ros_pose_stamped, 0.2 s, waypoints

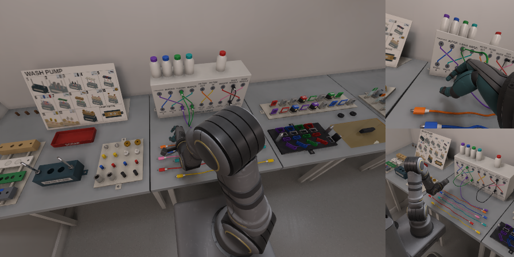R 460 165 96, 52 45 -73, 85 -36 38, 11, tips 13 23 105, 13 56 105, 5 36 62. Base. Head -10 51. Camera 14 146 676, 62 -11 -78, -17 -98 0
pose: {position: {x: 0.4599, y: 0.1649, z: 0.0961}, orientation: {x: -0.739, y: -0.565, z: -0.367, w: 0.021}}
gripper: {position: 0.0106}
thumb: {thumb_x: 0.0126, thumb_y: 0.0229, thumb_z: 0.1048}
index: {index_x: 0.0130, index_y: 0.0557, index_z: 0.1054}
middle: {middle_x: 0.0052, middle_y: 0.0365, middle_z: 0.0624}
base: {forward: 0.0000, left: 0.0000, turn_left: 0.000}
head: {pan: -0.174, tilt: 0.889}

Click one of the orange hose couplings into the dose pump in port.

pose: {position: {x: 0.4599, y: 0.1643, z: 0.0770}, orientation: {x: -0.709, y: -0.595, z: -0.360, w: 0.116}}
gripper: {position: 0.0103}
thumb: {thumb_x: 0.0129, thumb_y: 0.0234, thumb_z: 0.1050}
index: {index_x: 0.0129, index_y: 0.0556, index_z: 0.1054}
middle: {middle_x: 0.0048, middle_y: 0.0366, middle_z: 0.0624}
base: {forward: -0.0003, left: 0.0000, turn_left: 0.000}
